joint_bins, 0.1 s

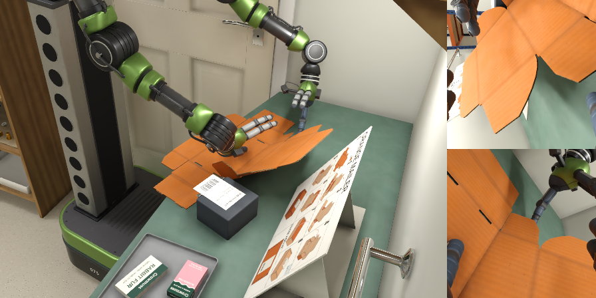R joints -5 20 48 38 -79 -68, 559 13 75, 21 92 -32, 50 17 85, 125, tips 0 -69 148, 12 74 147, -12 74 147. L joints 11 31 34 36 -65 -106, 641 135 92, 22 -93 -30, 2 31 -95, 126, tips 0 75 145, 12 -74 147, -12 -74 147. Torso joints 745. Base. Camera 1040 -990 908, -40 67 -62, 85 52 2

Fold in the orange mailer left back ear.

128 128 128 128 128 128 255 128 127 127 128 128 128 128 128 128 128 117 147 128 122 134 255 128 128 128 128 128 128 128 128 128 128 128 128 128
